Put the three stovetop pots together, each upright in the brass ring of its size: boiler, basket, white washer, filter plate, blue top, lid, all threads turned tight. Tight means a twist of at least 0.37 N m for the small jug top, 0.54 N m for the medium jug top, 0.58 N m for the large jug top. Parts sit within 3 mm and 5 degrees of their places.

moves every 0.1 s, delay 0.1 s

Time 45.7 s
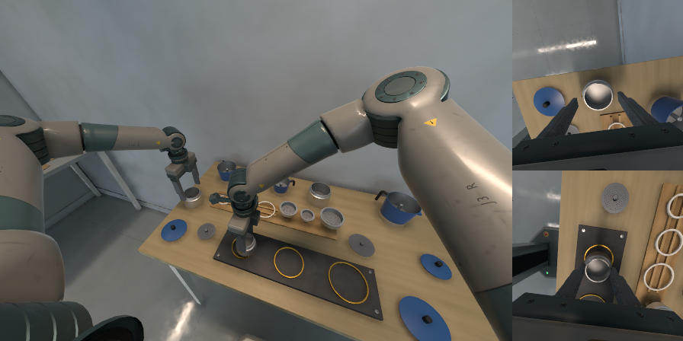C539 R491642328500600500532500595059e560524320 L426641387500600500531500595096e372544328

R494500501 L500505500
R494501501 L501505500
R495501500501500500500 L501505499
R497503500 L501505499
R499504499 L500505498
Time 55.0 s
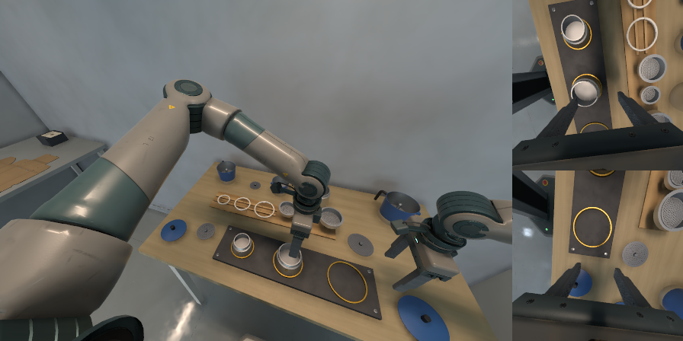C539 R599635301500600500532500595080e660540249 L533633327500600500531500595097e459534354

L532504557
L532508556
L531514554
L528519551
L522523539
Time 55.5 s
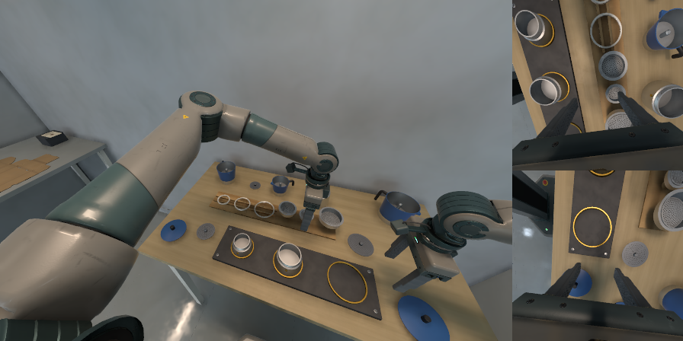C539 R599635301500600500532500595080e660540248 L547635350499600499531501595097e465540353

L514523526
L506516513
L501508505
hold
hold
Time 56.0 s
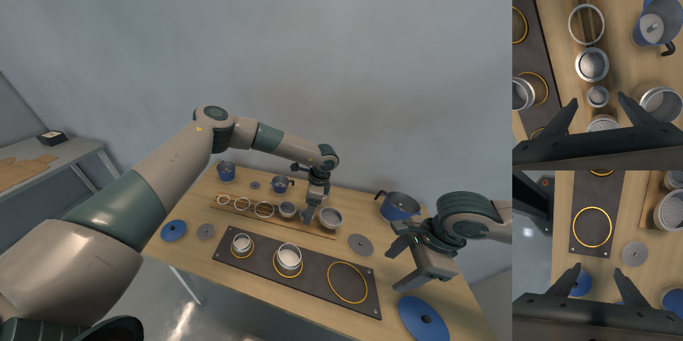C539 R599635301500600500532500595080e660540248 L552643359500600500531500595097e471548352

hold
hold
hold
L499499499500500500460
L499499499500500500460
L499499499500500500460
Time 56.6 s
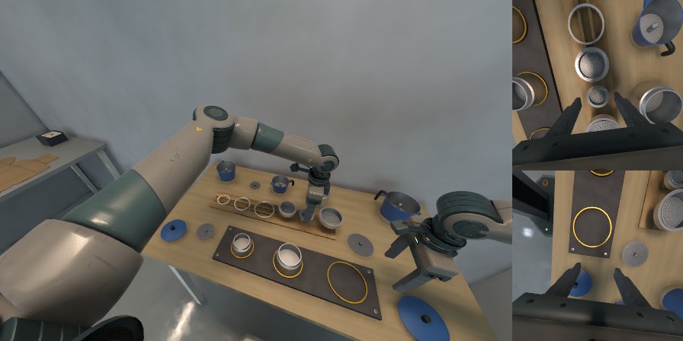C539 R599635301500600500532500595080e660540248 L552643359500600500531500595064e471548353

L499499499500500500460
L499499499500500500461
hold
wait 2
L499503500
L499509500
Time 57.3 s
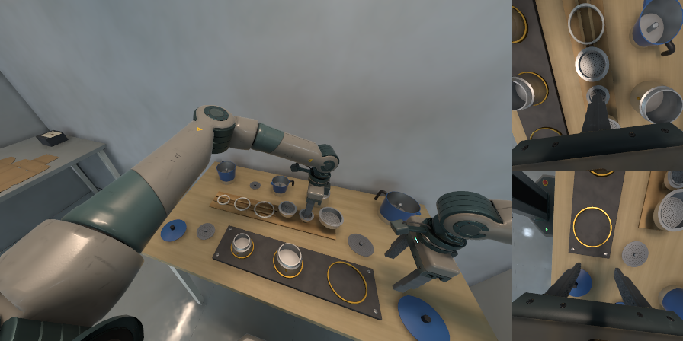C539 R599635301500600500532500595080e660540248 L552643359500600500531500595000e471548352

L498514500
L498515500
L498511500
hold
hold
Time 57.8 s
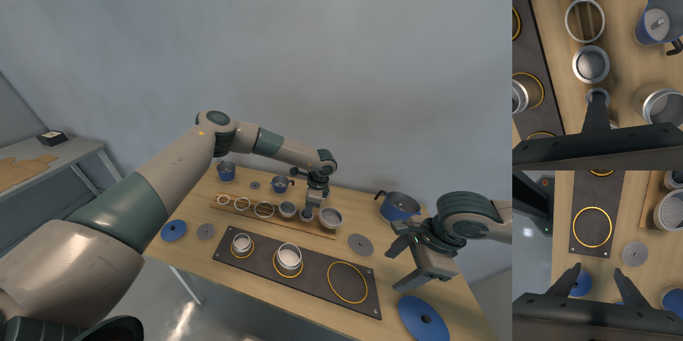C539 R599635301500600500532500595080e660540248 L552648359499600500531500595000e472551352

hold
R499499499500500499460 L499499499500500500519
R499499499500500499460
R499499499500500500460
R498499499500500500472
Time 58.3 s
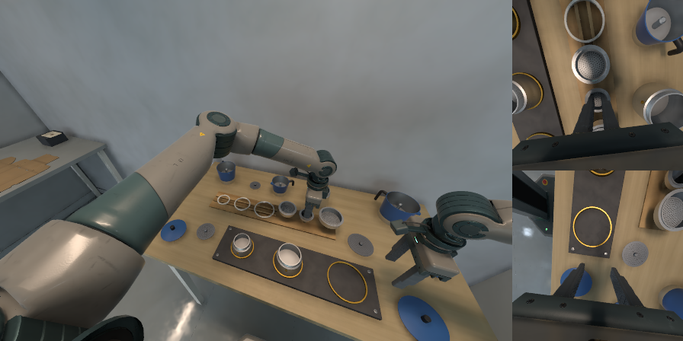C539 R599635301500600500532500595048e660540249 L552648359499600500531500595016e472552352

hold
hold
R499499500
hold
L498498499
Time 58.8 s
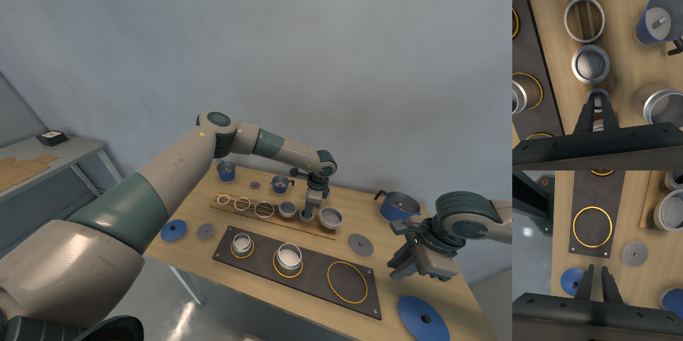C539 R599635301500600500532500595020e660540249 L552648359499600500531500595016e472552352

L498491499
L498480499
L498464499e496476499
R497499501 L494454497
R491498512 L479452491
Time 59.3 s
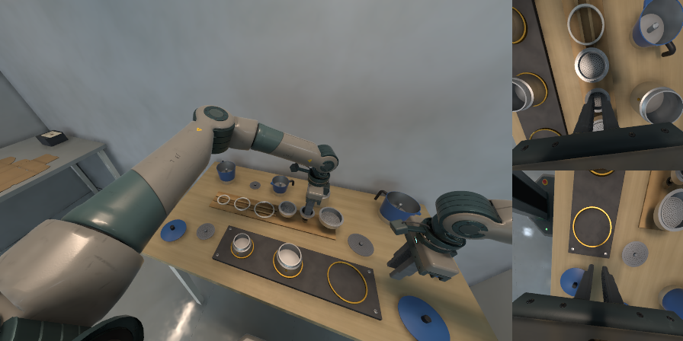C539 R599634301500600500532500595020e660540249 L552641359500600500531500595016e471548352

R483496526 L462457483
R473495542 L445467477
R465495552e472490561 L437476474
R461496556e466489564 L433484471
R458496557 L433489470
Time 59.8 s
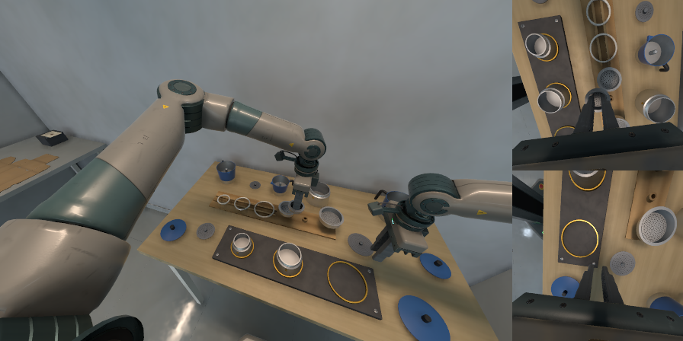C539 R590633315500600499532500595020e654538263 L535626352500600501531499595016e455534354

R456497554 L432493469
R453496553 L432496469
R451497551 L432500469e440496494
R448497550 L432503469e441497491
R446499547 L433508470
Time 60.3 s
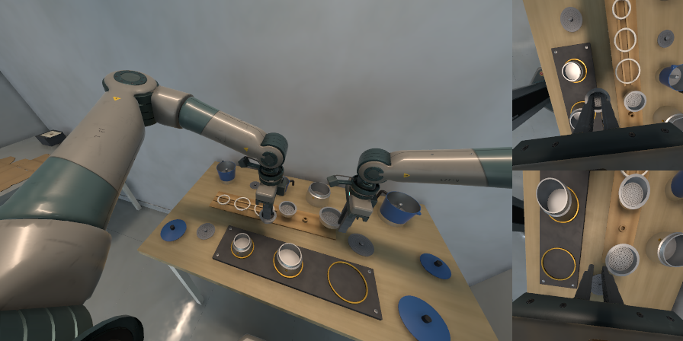C539 R572632337500600499532501595020e638536287 L507624340500600501531499595016e430529353

R445500545 L436514471
R444501542e445505543 L451523477
R443503540 L467531484
R442506537 L484533491
R444510534 L493529495
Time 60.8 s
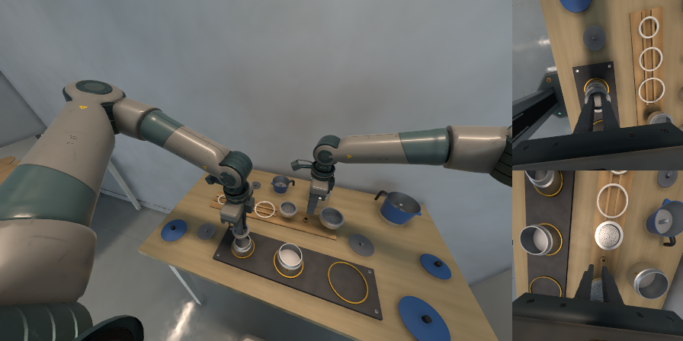C539 R550633356501600499532501595020e616537307 L487632331500600500531500595016e411533349

R454514525 L499518498500500500500
R467516517
R482512508
R493506503 L501499498
hold
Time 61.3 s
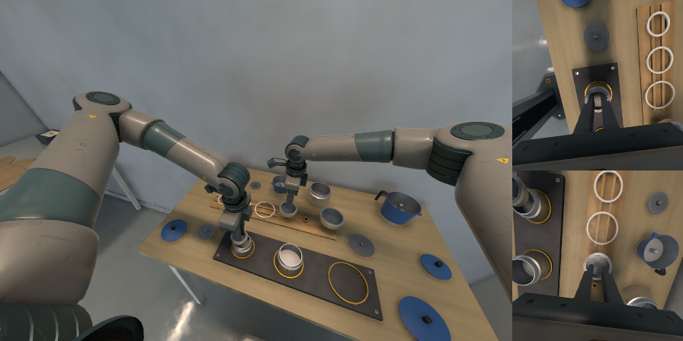C539 R534639365501600499532501595020e598543316 L486639330500600500531500595016e410539350

hold
hold
hold
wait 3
R503499498 L502499499
hold
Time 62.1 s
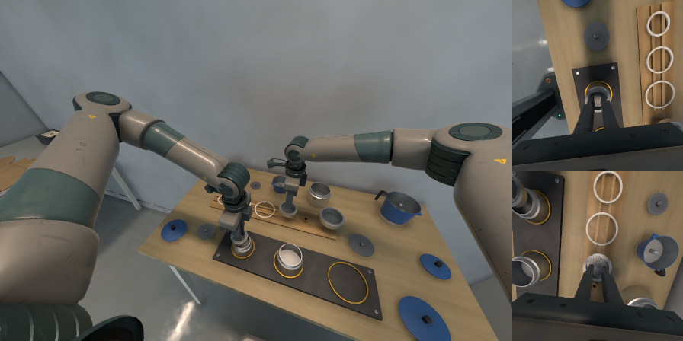C539 R533639365500600500532500595020e598544317 L485639330500600500531500595016e410539350

hold
L502499498
hold
hold
hold
R500500499
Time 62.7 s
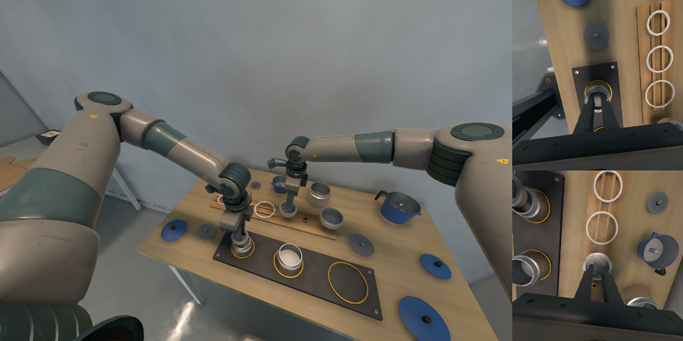C539 R534639365500600500532500595020e598544316 L486639330500600500531500595016e410539350

R500502499 L502499498
R499504499 L504500498
R499505499 L506500497e509498502
R500506499 L506500497
R501506499 L504501498
R501506499 L502502498
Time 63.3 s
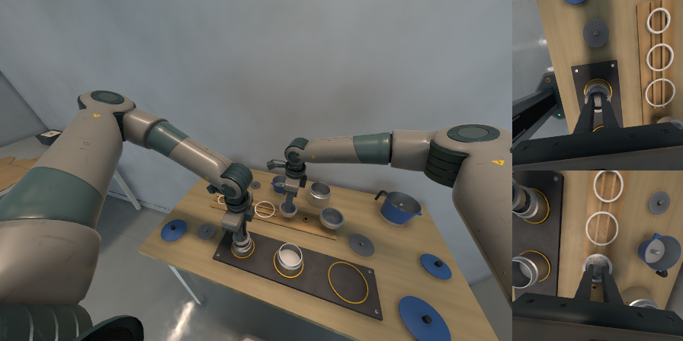C539 R534641365500600500532500595020e598545317 L487639329500600500531500595016e413538350

R500506499 L501504498
R500506498 L501505498
R500506498 L501505499
R501505498 L500506499
R501504499 L500506499
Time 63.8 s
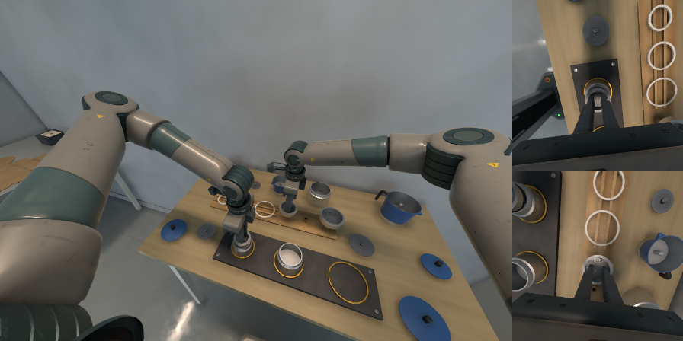C539 R534643365500600500532500595020e598546317 L488640329500600500531500595016e414539351

L500506498
L500506499
L501506499
L501506499
L501505499
